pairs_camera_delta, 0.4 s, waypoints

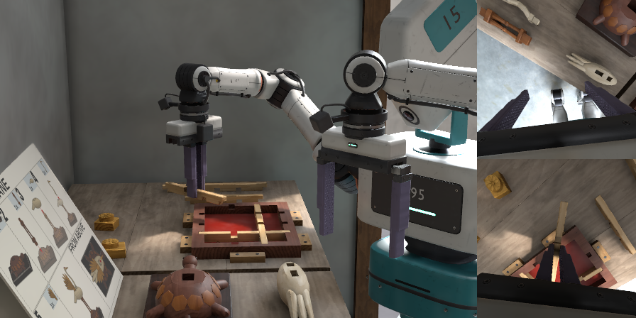R -96 73 1747, 1 97 23, 70 -17 69, 13. L 190 122 1202, 1 97 24, -67 -17 72, 128. Base. Camera 1342, -1 -97 -24

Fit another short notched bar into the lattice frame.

R: position x=+76 y=+14 z=-54 rotation rx=-0.7 ry=-30.5 rz=-8.9 grip=-13 | L: position x=+0 y=+0 z=+0 rotation rx=+0.0 ry=+0.0 rz=+0.1 | base forward=+0 left=+0 turn_left=+0.0
